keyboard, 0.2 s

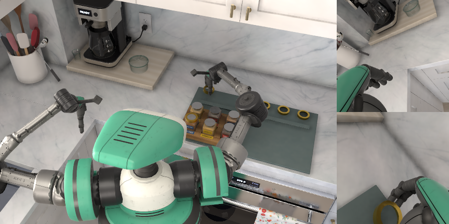R 177 1207 1383, -1 100 0, -2 0 100, 47, tips 15 16 124, 24 78 125, 6 78 125, -10 40 62, -21 40 56. L -349 1037 1019, 0 100 0, 11 0 -99, 96, tips 15 12 123, 21 -106 124, 4 -106 125, -13 -107 122, -28 -104 102. Base. Camera 1258, -1 70 71, 100 2 0

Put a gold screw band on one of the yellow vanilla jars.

R> a11 r27 s24 q17 x14 thumb 0 -7 1 index 0 3 1 middle 0 5 1 ring 0 0 -2 little 0 1 -1
